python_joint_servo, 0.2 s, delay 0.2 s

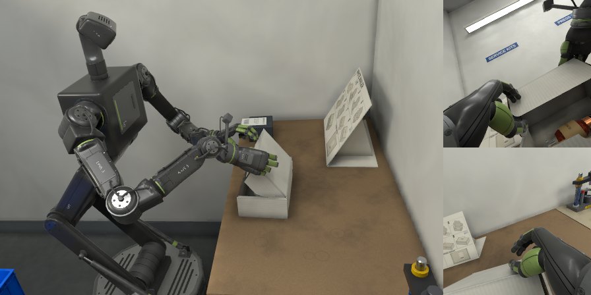R joints 51 37 -50 101 33 -52 98, 613 -88 198, 32 74 -60, 92 -40 0, 14, tips 15 32 125, 23 61 125, 6 62 125, -10 40 66, -21 39 59. L joints 16 29 -49 115 -63 -46 90, 522 82 159, 88 -18 -44, -45 0 -90, 47, tips 15 -15 124, 23 -78 126, 7 -77 125, -10 -41 66, -22 -39 60. Torso joints 385. Base. Camera 799 -1210 884, -25 84 -48, 97 23 -11
right.servo_j([0.887, 0.650, -0.881, 1.765, 0.571, -0.902, 1.703])
right.gripper.move(0.014)
right.move_thumb(0.015, 0.032, 0.125)
right.move_index(0.023, 0.061, 0.125)
right.move_middle(0.006, 0.062, 0.125)
right.move_ring(-0.010, 0.040, 0.066)
right.move_little(-0.021, 0.039, 0.059)
left.servo_j([0.272, 0.514, -0.853, 2.001, -1.106, -0.797, 1.579])
left.gripper.move(0.047)
left.move_thumb(0.015, -0.015, 0.124)
left.move_index(0.023, -0.078, 0.126)
left.move_middle(0.007, -0.077, 0.125)
left.move_ring(-0.010, -0.041, 0.066)
left.move_little(-0.022, -0.039, 0.060)
torso.move(0.385)
base.move(0.000, 0.000, 0.000)

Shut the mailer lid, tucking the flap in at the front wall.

right.servo_j([0.871, 0.695, -0.908, 1.820, 0.622, -0.915, 1.641])
left.servo_j([0.238, 0.529, -0.864, 2.040, -0.973, -0.835, 1.495])
left.move_index(0.023, -0.077, 0.125)
left.move_middle(0.006, -0.076, 0.126)
left.move_ring(-0.010, -0.041, 0.065)
left.move_little(-0.021, -0.039, 0.060)
